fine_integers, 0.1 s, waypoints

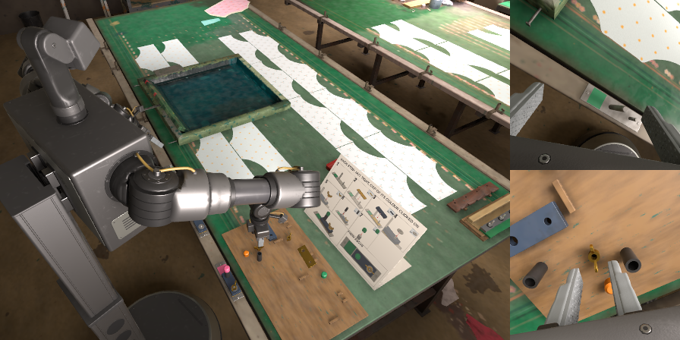R 427 -229 835, 0 0 -100, -55 -83 0, 30. L 429 426 940, 50 -17 -85, 0 -98 20, 110. Base. Camera -140 -758 1960, 51 50 -70, 69 -72 -1
42743,-22913,83519,30083,-9054,-52,2987,42908,42599,93969,28426,835,7627,11000,0,0,0

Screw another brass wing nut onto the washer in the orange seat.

42729,-22796,83045,30096,-8996,19,2987,42952,42661,93936,28415,836,7626,11000,-57,-1,-1
